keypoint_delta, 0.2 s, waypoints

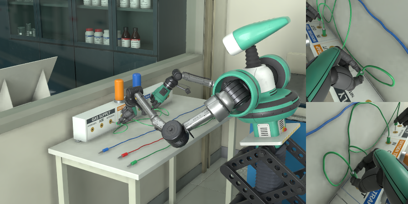R 10 739 2361, -39 73 57, -51 34 -79, 1, tips 16 36 124, 16 61 125, 7 44 63, -10 43 57, -22 42 52. L -164 738 2092, -69 72 11, -48 -33 -81, 1, tips 15 -36 124, 16 -59 125, 7 -44 64, -10 -42 57, -22 -41 52. Base. Camera 1574, 0 29 96, 100 0 0

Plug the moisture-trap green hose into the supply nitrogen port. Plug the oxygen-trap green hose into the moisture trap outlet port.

R495500505497501497502497504t501505499i501495499m500500500r500500500l500500500 L495499506502503499497500492t501494498i501505498m500500500r500500499l500500500 B500500500
